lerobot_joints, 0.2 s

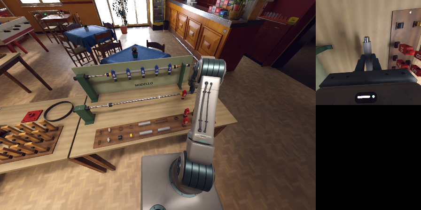R joints 18 49 -2 74 2 58 62, 650 -204 149, 0 0 -100, -99 -13 0, 20. Torso joints 537. Base. Camera 0 143 765, 65 -6 -76, -9 -100 0
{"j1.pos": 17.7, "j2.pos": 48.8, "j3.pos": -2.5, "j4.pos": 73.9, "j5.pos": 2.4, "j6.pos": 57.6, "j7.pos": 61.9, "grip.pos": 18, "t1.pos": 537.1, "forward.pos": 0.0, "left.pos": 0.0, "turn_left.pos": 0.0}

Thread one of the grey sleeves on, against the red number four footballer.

{"j1.pos": 17.7, "j2.pos": 48.8, "j3.pos": -2.5, "j4.pos": 73.9, "j5.pos": 2.3, "j6.pos": 57.6, "j7.pos": 61.9, "grip.pos": 33, "t1.pos": 537.1, "forward.pos": 0.0, "left.pos": 0.0, "turn_left.pos": 0.0}
